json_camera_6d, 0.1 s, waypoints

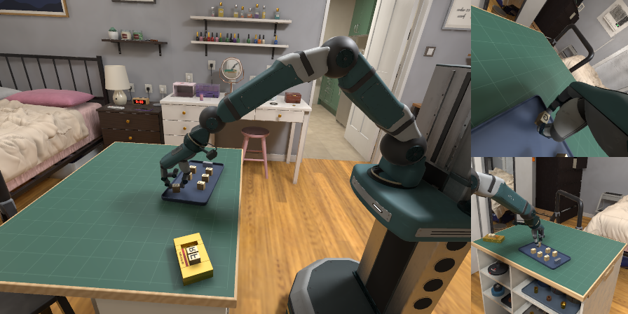R -184 85 747, -6 86 51, -99 3 -16, 10, tips 15 28 124, 15 62 125, 7 44 71. Camera 428, 4 -91 -42
{"arm": {"position": [-0.184, 0.085, 0.747], "rotation": [0.156, 0.516, -0.842, -0.986, 0.030, -0.164], "gripper": 0.010, "thumb": [0.015, 0.028, 0.124], "index": [0.015, 0.062, 0.125], "middle": [0.007, 0.044, 0.071]}}

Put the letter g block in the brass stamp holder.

{"arm": {"position": [-0.184, 0.082, 0.745], "rotation": [0.149, 0.510, -0.847, -0.987, 0.026, -0.158], "gripper": 0.000, "thumb": [0.015, 0.032, 0.123], "index": [0.016, 0.058, 0.125], "middle": [0.007, 0.044, 0.070]}}
